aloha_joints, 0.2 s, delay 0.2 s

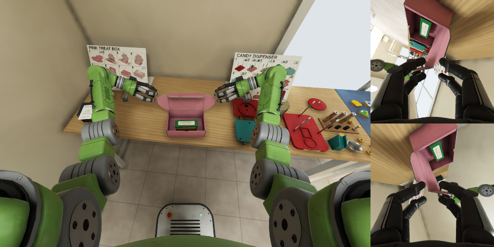R joints 19 40 22 43 117 -143 -98, 646 -174 1083, 6 85 -52, -92 25 30, 26, tips 18 -21 147, 18 21 146, -18 21 147, -18 -21 147. L joints 18 44 19 40 115 -140 -102, 656 168 1079, 5 -85 -52, 92 24 -30, 26, tips 19 21 147, 18 -21 147, -18 -21 146, -18 21 146. Torso joints 762. Base. Head 0 55. Camera 108 0 1598, 57 0 -82, 0 -100 0
[0.321, 0.766, 0.324, 0.696, 2.004, -2.438, -1.788, 0.21, 0.019, 0.021, 0.147, 0.018, -0.021, 0.147, -0.018, -0.021, 0.146, -0.018, 0.021, 0.146, 0.334, 0.704, 0.381, 0.746, 2.045, -2.487, -1.713, 0.21, 0.018, -0.021, 0.147, 0.018, 0.021, 0.146, -0.018, 0.021, 0.147, -0.018, -0.021, 0.147, 0.762, 0.000, 0.000, 0.000, 0.001, 0.959]

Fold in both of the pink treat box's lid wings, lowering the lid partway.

[0.275, 0.891, 0.261, 0.628, 1.849, -2.464, -1.961, 0.21, 0.019, 0.021, 0.147, 0.018, -0.022, 0.146, -0.018, -0.021, 0.146, -0.018, 0.021, 0.146, 0.290, 0.830, 0.307, 0.696, 1.904, -2.527, -1.869, 0.21, 0.018, -0.021, 0.147, 0.018, 0.022, 0.146, -0.018, 0.021, 0.147, -0.018, -0.021, 0.147, 0.770, 0.000, 0.000, 0.000, 0.001, 0.959]
